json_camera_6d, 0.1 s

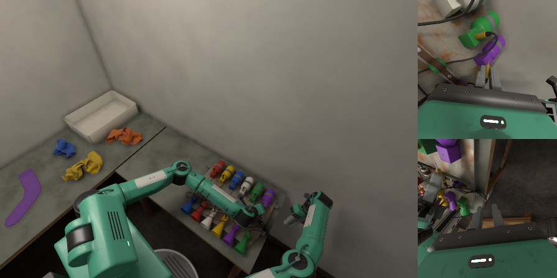R 402 427 1019, -51 69 51, 85 48 19, 22. L 285 371 1098, 58 7 81, 73 -48 -48, 10. Base. Camera 1145, 1 -65 -76
{"right": {"position": [0.402, 0.427, 1.019], "rotation": [0.113, -0.532, 0.839, 0.854, 0.483, 0.191], "gripper": 0.022}, "left": {"position": [0.285, 0.371, 1.098], "rotation": [-0.359, -0.874, 0.328, 0.731, -0.481, -0.485], "gripper": 0.010}, "base": [0.000, 0.000, 0.000]}

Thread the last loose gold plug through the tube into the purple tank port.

{"right": {"position": [0.422, 0.439, 1.005], "rotation": [0.106, -0.529, 0.842, 0.857, 0.479, 0.193], "gripper": 0.022}, "left": {"position": [0.287, 0.362, 1.093], "rotation": [-0.642, -0.578, 0.504, 0.514, -0.812, -0.276], "gripper": 0.000}, "base": [0.000, 0.000, 0.000]}
